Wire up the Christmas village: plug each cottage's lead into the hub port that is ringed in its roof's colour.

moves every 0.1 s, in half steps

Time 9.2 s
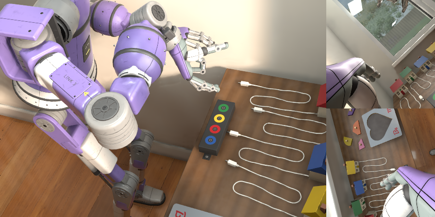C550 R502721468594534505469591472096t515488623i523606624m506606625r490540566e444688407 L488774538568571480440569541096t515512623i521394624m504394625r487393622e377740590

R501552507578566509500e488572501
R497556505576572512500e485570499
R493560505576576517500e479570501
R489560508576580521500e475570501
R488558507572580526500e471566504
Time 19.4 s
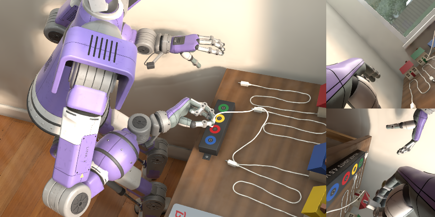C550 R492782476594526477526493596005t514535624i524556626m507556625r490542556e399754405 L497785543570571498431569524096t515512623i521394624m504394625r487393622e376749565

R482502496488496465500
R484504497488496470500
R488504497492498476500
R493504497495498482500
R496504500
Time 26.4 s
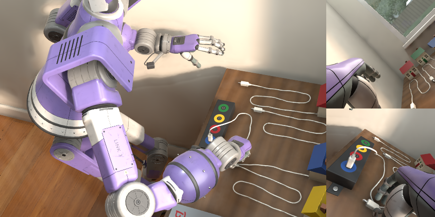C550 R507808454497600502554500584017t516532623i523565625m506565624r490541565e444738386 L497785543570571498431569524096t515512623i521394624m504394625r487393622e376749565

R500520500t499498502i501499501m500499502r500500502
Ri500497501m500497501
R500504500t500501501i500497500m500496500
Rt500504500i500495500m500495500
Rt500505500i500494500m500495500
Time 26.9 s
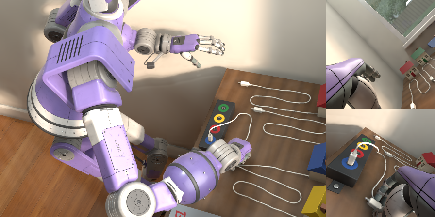C550 R507810454497600502554500584011t515534624i524561626m506560625r490540566e444739386 L497785543570571498431569524096t515512623i521394624m504394625r487393622e376749565

Rm500495500
Rt500499500i500499500m500494500
R498502499m500494499
Rt500507498i499495498m500497498
Rt501517495i498491497m499495496r500500498
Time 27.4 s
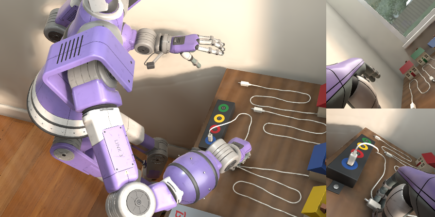C550 R507810454497600502554500584009t515533625i524558625m506557625r490540566e444739386 L497785543570571498431569524096t515512623i521394624m504394625r487393622e376749565

Rt502524492i498488496m499491495r500500497
Rt503524491i498488496
Rr500500497
Rr500500497
R500496500
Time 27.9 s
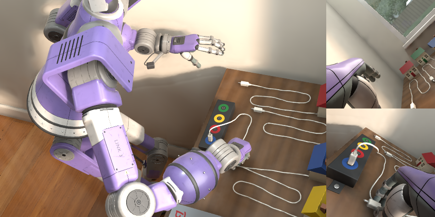C550 R507810454497600502554500584006t514536624i524558626m506557625r490540561e444739386 L497785543570571498431569524096t515512623i521394624m504394625r487393622e376749565

R500482500497500492500r500500497
R498466504496498485500
R494452513493498479500
R491450522489496472500r500501498
R488452534489496468500
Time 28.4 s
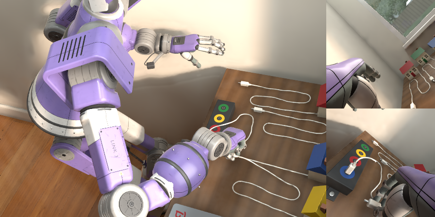C550 R507800457516599495551496586006t514536624i524558626m506557625r490541558e440737384 L497785543570571498431569524096t515512623i521394624m504394625r487393622e376749565

R485458540489496468500
R485458540487494467500r500501499
R487460540488494465500
R488460539488496465500
R488462539488496465500
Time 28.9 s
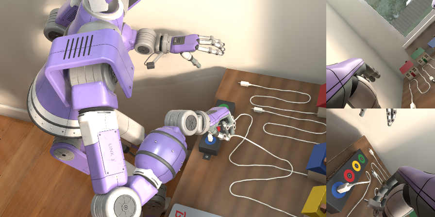C550 R504788467546588486546490589006t514536624i524558626m506557625r490542556e434743388 L497785543570571498431569524096t515512623i521394624m504394625r487393622e376749565

R488464539488496465500
R488468539488496465500
R489474537487496467500
R489482537487496467500
R490490535488496465500e467532535
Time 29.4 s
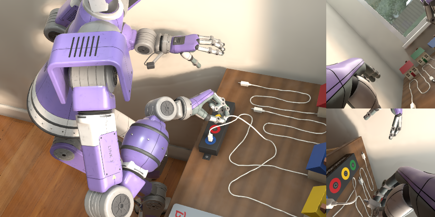C550 R502780477571567479539488591006t514536624i524558626m506557625r490542556e427755397 L497785543570571498431569524096t515512623i521394624m504394625r487393622e376749565

R491498533488496465500
R491504533488494465500
R491504533488494465500
R489506532488496465500
R491506533488496465500
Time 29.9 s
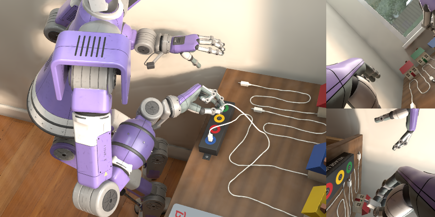C550 R500780486589538476531487594006t514536624i524558626m506557625r490542556e416762407 L497785543570571498431569524096t515512623i521394624m504394625r487393622e376749565

R491506533486496464500
R492506531487496467500
R492510531489496468500e491512527
R492512530488496470500e504512520
R496512522492496476500e508510515
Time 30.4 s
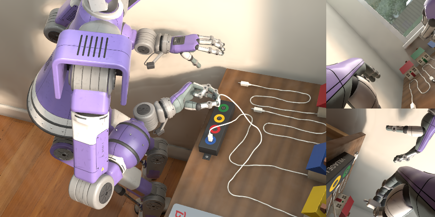C550 R498782495597508477524490597006t514536624i524558626m506557625r490542556e411766416 L497785543570571498431569524096t515512623i521394624m504394625r487393622e376749565

R498510513494496484500
R499504506
R499502502
hold
hold
R501518498501500498500
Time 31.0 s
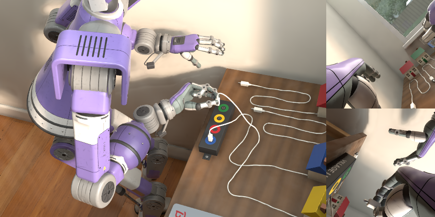C550 R498783496598503479522490597006t514536624i524558626m506557625r490542556e412766417 L497785543570571498431569524096t515512623i521394624m504394625r487393622e376749565

R501536498503500495500
R500546500503500493500
R498548499501502494500
R500542500
R500534500500500500500
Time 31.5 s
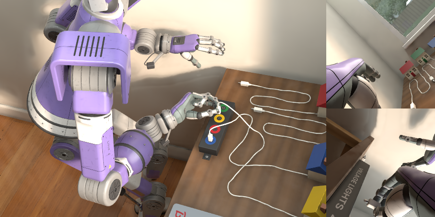C550 R498794496597499478522488597006t514536624i524558626m506557625r490542556e417768419 L497785543570571498431569524096t515512623i521394624m504394625r487393622e376749565

R500526500
R500520500
R500518500
R499516497
R498518495
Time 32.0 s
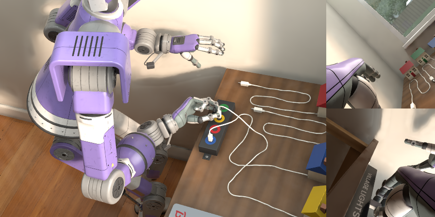C550 R498799496598498478522487597005t513537624i524558626m506557625r490542556e418769420 L497785543570571498431569524096t515512623i521394624m504394625r487393622e376749565

R497522492
R496522489
R497524488
R498524490
hold
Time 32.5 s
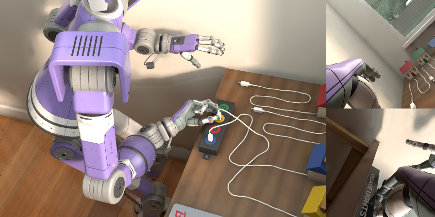C550 R497801495598497478521486597005t513539624i524560626m505558626r490542556e419769420 L496785544570571498431569524096t515512623i521394624m504394625r487393622e376749565

hold
R499518497
R500516500
R500510500
R500504500498500504500t505519492r500501499
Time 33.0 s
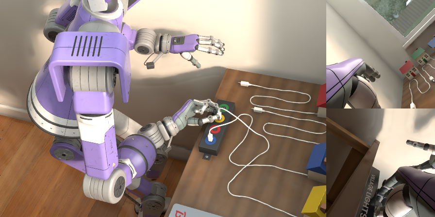C550 R498801495597498478522487597005t513538624i524559626m505559626r490542556e419769421 L496785543570571498431569524096t515512623i521394624m504394625r487393622e376749565

R500502500t504511495i498492496m500494496r500500502
R499500502t502497500i499503499m501504499r500499505
Rt502487501i500510500m501512500r500496507
R495500502t502486501i500511500m501513501r500498507
R485492504500500504500t501488500r500499505
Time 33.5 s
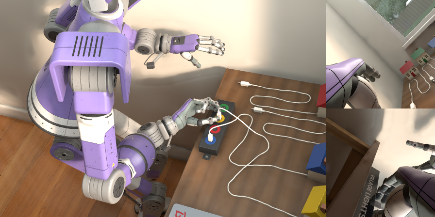C550 R497801496598499478522487597025t515528624i524567626m507568625r490539563e418769421 L497785543570571498431569524096t515512623i521394624m504394625r487393622e376749565

R473482505502500510500t500495500m500503500r500501503
R475468506505502518500t500499500
R489456504508502526500m500499500
R507444499509502533500
R524438496510502536500e479494499
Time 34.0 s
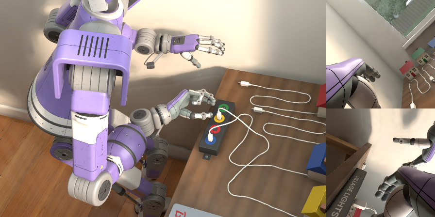C550 R494792496595519477526487596032t515523624i524571625m507571626r490540566e408767419 L497785543570571498431569524096t515512623i521394624m504394625r487393622e376749565

R533442496510500534500e512502497
R534452499510500534500e544508492
R537464502510500536500
R538478505509500537500
R539490506510500538500
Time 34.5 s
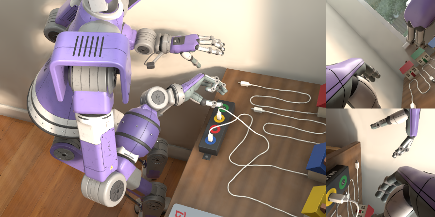C550 R503781496584551480530488594032t515523624i524571625m507570626r490540566e421769418 L497785543570571498431569524096t515512623i521394624m504394625r487393622e376749565

R541496507510500538500
R546498506510500538500
R546500506509502537500
R546498506511502536500
R546498506511500536500
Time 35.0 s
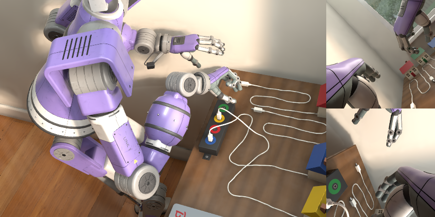C550 R514781498561578485535491593032t515523624i524571625m507570626r490540566e443769422 L497785543570571498431569524096t515512623i521394624m504394625r487393622e376749565

R544500506509500537500
R547500505510502538500
R546506506511502536500
R546514506511500536500
R546526506511500536500
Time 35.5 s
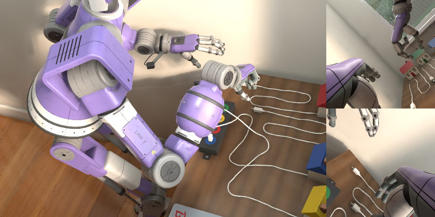C550 R526783500531595493538495592032t515523624i524571625m507570626r490540566e460765427 L497785543570571498431569524096t515512623i521394624m504394625r487393622e376749565

R546538506510502536500
R543548507510502536500
R539550506509500533500
R531542504506500525500
R521528503504502515500
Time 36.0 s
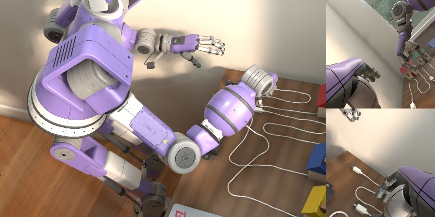C550 R535795502500600500539500592032t515523624i524571625m507570626r490540566e471761435 L497785543570571498431569524096t515512623i521394624m504394625r487393622e376749565

R510514503504502506500
hold
R500502500500500500500
hold
R500500500
R498502499t500503500i500497500m500497500
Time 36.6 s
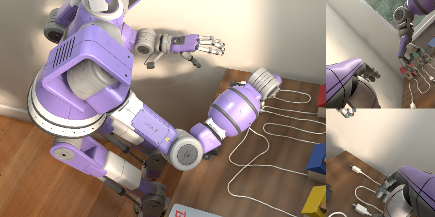C550 R537797502497600502540500592032t515523624i524571625m507570626r490540566e472760436 L497785543570571498431569524096t515512623i521394624m504394625r487393622e376749565

R496512500t500504499i500498499m500497499
R494524504t500510498i499495499m499494498r500500498
R490536506500498500500t500501500i500499500m500499500r500499500
R488544506t500507499i499496500m500496499r500500499
R491540505t500496501i500501501m500502501r500500501
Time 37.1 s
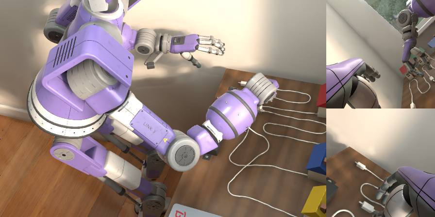C550 R535804503497600501539500592021t515529623i523567625m506566625r490540565e469762437 L497785543570571498431569524096t515512623i521394624m504394625r487393622e376749565

R494532504t500499501i500499501m500499501
R499524502t500501501i501496500m500497501
R500520500i500494500m500495500
R500510500t500505500i500494500m500494500
Rt500504500i500495500m500495500
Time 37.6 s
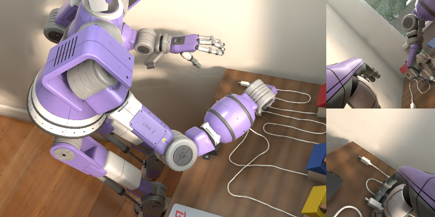C550 R534810504497600502539500592014t515532624i524561626m506561625r490540566e468763438 L497785543570571498431569524096t515512623i521394624m504394625r487393622e376749565

Rt500504500i500494500m500495500
Rt500502500i500494500m500494500
Ri500498499m500499499
Rt501510497i499496498m500497498r500500499
Rt502518493i498493496m499494496r500500497
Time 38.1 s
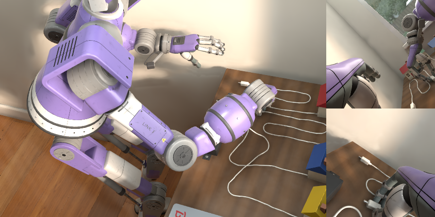C550 R534810504497600501539500592008t515533625i524557626m506557625r490540566e468763438 L497785543570571498431569524096t515512623i521394624m504394625r487393622e376749565

R500502500t502523491i498490496m499491495
Rt502520492i498489496r500500497
Rm500490496r500500497
R500498500498500499500
R497484501498500495500t502520493r500500497
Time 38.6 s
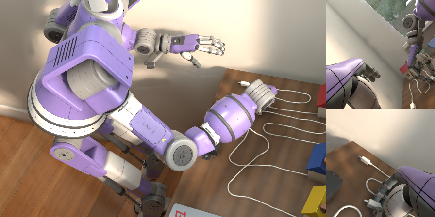C550 R534810504497600501539500592006t515536624i524557625m507556625r490540561e468763438 L497785543570571498431569524096t515512623i521394624m504394625r487393622e376749565

R497466501497498488500
R490456502493498477500i497488496r500501497
R481454502491498472500
R472458502491500469500
R467464504491498467500t502521492m498489495r500501498
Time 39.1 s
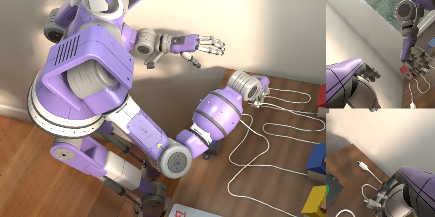C550 R531800504518598495538498592006t515536624i524557626m507556625r490541557e463765433 L497785543570571498431569524096t515512623i521394624m504394625r487393622e376749565

R467468504492498465500
R467470504490498464500
R468470502490498466500
R467470504490498466500
R467472504490498466500
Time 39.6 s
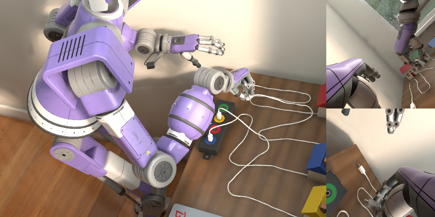C550 R523791504549586488535494594005t515536624i524557626m505556625r490542556e451769429 L497785543570571498431569524096t515512623i521394624m504394625r487393622e376749565

R468476502490498466500
R470480503490498464500
R471484504492498465500
R470488503490500464500
R471494501490500466500
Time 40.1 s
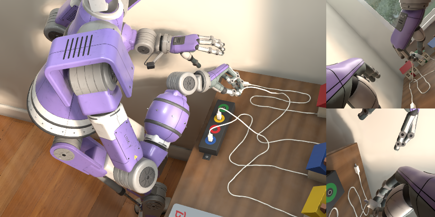C550 R516784505574565482531491595005t515536624i524557626m505556625r490542556e438772428 L497785543570571498431569524096t515512623i521394624m504394625r487393622e376749565

R472496502490498466500
R473498500490498464500
R472500502490498464500
R474500503490498464500
R475500501490500466500
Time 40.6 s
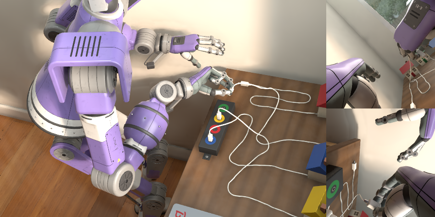C550 R509783505591536479526490596005t515536624i524557626m505556625r490542556e422772428 L497785543570571498431569524096t515512623i521394624m504394625r487393622e376749565

R475498501490500466500
R475500501490498466500e462494502
R478506500491498469500
R482508500492498474500
R488506501495500482500
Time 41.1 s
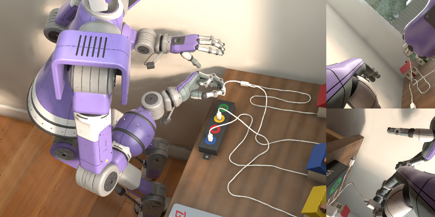C550 R503783506597508478522491597005t515536624i524557626m505556625r490542556e413771429 L497785543570571498431569524096t515512623i521394624m504394625r487393622e376749565

R496502500498500490500
hold
hold
hold
hold
